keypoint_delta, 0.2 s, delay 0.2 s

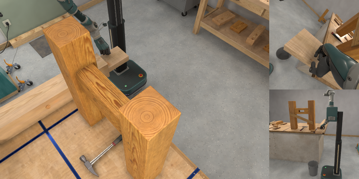R -232 1203 1169, -1 100 1, 68 1 -73, 9, tips 17 30 106, 18 64 108, 6 43 74, -10 40 66, -22 39 60. Camera 2204, -1 82 57, 100 1 0

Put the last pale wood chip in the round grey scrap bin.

R501506501509501489506499499t500500501i500500500m500500500r500500500l500500500
